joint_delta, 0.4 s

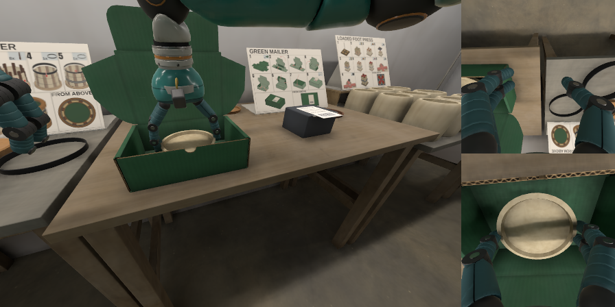R joints 93 33 -68 88 71 -88 -19, 524 -11 841, 14 0 -99, -5 100 -1, 116, tips 0 -69 146, 12 63 147, -12 64 147. L joints 89 76 -62 132 86 -87 -13, 402 202 923, 14 0 -99, 0 100 0, 75, tips 0 47 146, 12 -46 147, -12 -46 147. Torso joints 434. Base. Head -15 31. Camera 190 -23 994, 83 -22 -52, -26 -97 0

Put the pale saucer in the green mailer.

R470486483480469532492485t500510502i500491502m500491502 L499500500500500500500499t500500500i500500500m500500500 B500500500 E501500
